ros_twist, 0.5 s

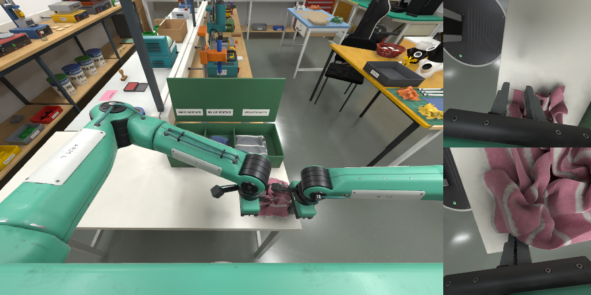R 369 -258 14, 1 0 -100, 100 -1 1, 2. L 352 -77 86, 1 1 -100, 100 -1 1, 26. Base. Head 0 49. Camera 132 -2 635, 66 0 -75, 0 -100 0

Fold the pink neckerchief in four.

right_twist: {linear: {x: -0.005, y: -0.012, z: 0.022}, angular: {x: -0.01, y: 0.01, z: -0.01}}
right_gripper: {position: 0.006}
left_twist: {linear: {x: 0.000, y: 0.000, z: 0.000}, angular: {x: 0.00, y: 0.00, z: 0.00}}
left_gripper: {position: 0.026}
cmd_vel: {linear: {x: 0.000, y: 0.000}, angular: {z: 0.000}}
head: {pan: 0.00, tilt: 0.00}
